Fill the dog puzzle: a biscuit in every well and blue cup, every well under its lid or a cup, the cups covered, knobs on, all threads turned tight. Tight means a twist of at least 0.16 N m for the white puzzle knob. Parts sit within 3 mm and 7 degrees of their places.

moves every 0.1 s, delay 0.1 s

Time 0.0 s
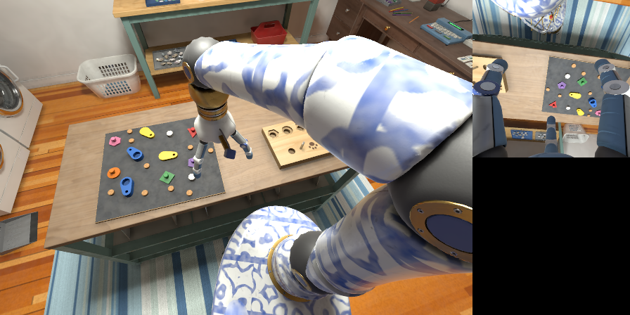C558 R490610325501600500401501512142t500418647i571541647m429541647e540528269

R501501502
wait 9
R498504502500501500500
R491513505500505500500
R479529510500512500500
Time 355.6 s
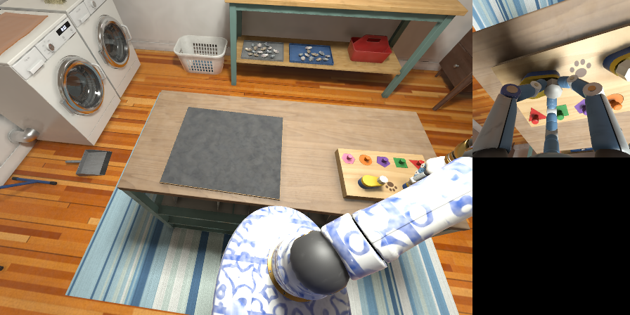C559 R670672327500600499446501584022t500484646i520508646m484510646e608571291

R501501503500554500500
R501501503500555500500i476493488m516489491
R501501503501555500500
R502501503501555500500
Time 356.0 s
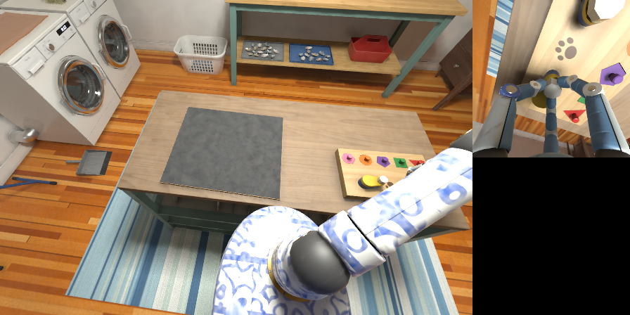C559 R669672327500600499525501597022t500482646i520508646m484509646e606571296

R502501503501555500500
R502501503500555499500t501517492i477494489m516492491
R503501502500555500500
R503501502501555500500
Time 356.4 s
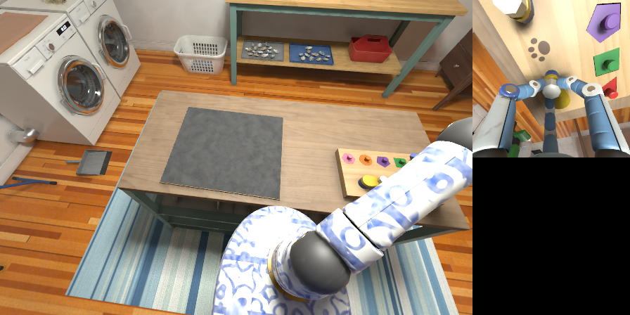C559 R669672327499600499589501546022t500482646i518508646m482507646e603572301

R503501501501555499500i480493490m519493491
R503501501500554499500
R503502501500555500500
R503502500500555500500
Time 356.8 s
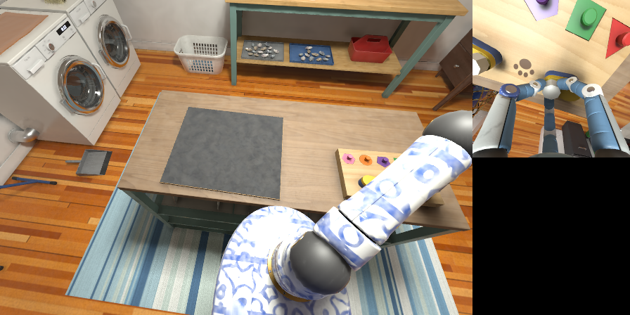C559 R669672328499600500594501466023t500482646i516509646m480507646e600573306

R503502500500555499500t501517491i482491490m521494490
R502502499500555499500
R502502499500555500500
R502502499500555500500i482489490
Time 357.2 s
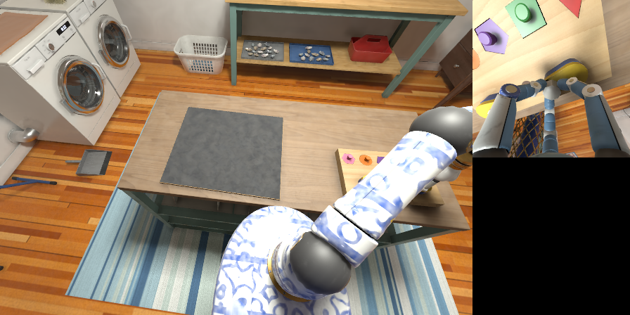C559 R669672328500600500539500408022t500483646i516510646m480508646e598575310

R502502499500555500500
R501502499500555500500
R501502499500555500500
R501502499500551500500
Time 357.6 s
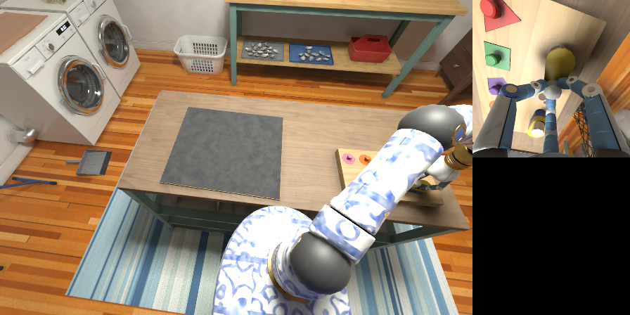C559 R669672328500600500448500414022t500484646i519508646m483512646e595579315

R501502498500532500500i477493488m516487490
Rt501515493i477497489m515483490
Rt501514493i477499490m513480490
hold
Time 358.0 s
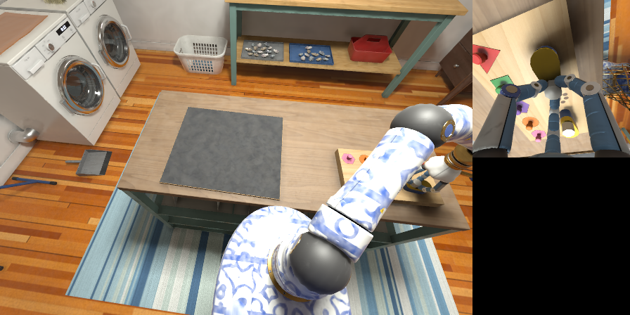C559 R670672328500600500420500440021t500485645i519504646m485516646e594580317

R500502499500502500500t501514493i476501490m513479490
R500502499500509500500t501514493i476502490m512478490
R500501499500516500500
R500502500500512500500t501514493i476503490m512477489
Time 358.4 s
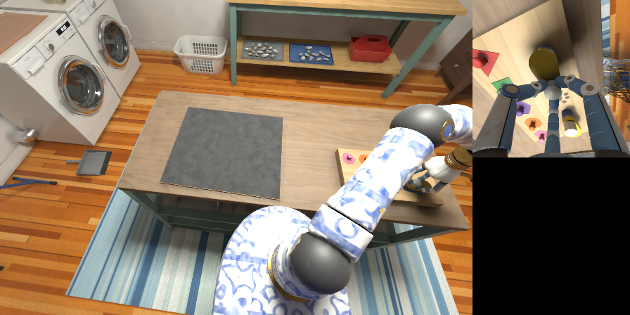C559 R670672328500600500415500447021t500484645i518504646m485515646e594581317

hold
Rt501514493i475505490m511475489
hold
Rt501511495i481501492m511482492
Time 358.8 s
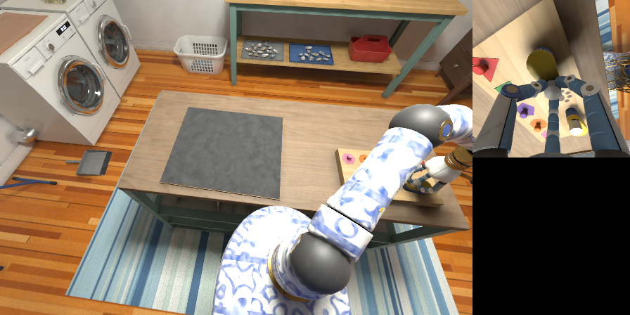C559 R670672328500600500412500452021t500484645i518505646m484514646e594581317

Rt500504498i494500498m504494498
Rt500499500i501500500m500501500
Rt500499500i501501500m499501500
Rt500498500i501501500m499500500
R499501500t500498500i501502500m498500500
Rt500493500i504505500m495501500
R500501500t500487500i509510500m489503500
